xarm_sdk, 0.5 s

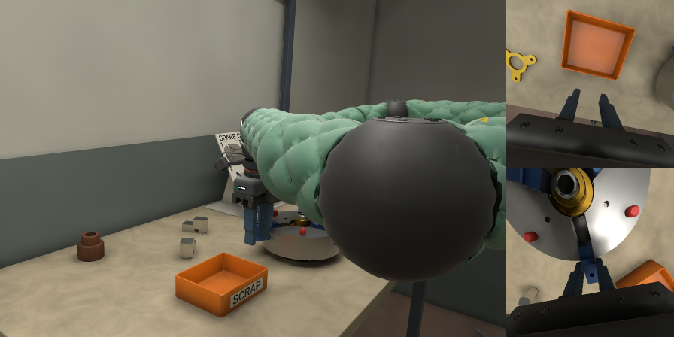R 774 192 95, 0 0 -100, -87 50 0, 23. L 650 403 151, 0 0 -100, 1 -100 0, 36. Base. Camera 208 1048 451, 57 -80 -21, -81 -59 5
right.set_servo_cartesian([773.6, 192.5, 95.3, 180.0, 0.2, -120.0])
right.set_gripper_position(176)
left.set_servo_cartesian([649.9, 403.0, 150.9, -179.9, -0.1, 0.3])
left.set_gripper_position(277)
base.move(0.0, 0.0, 0.0)

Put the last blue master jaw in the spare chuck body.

right.set_servo_cartesian([753.1, 156.1, 98.7, 179.8, 0.0, -119.9])
right.set_gripper_position(2)
left.set_servo_cartesian([649.6, 402.3, 151.4, -179.9, -0.1, 0.3])
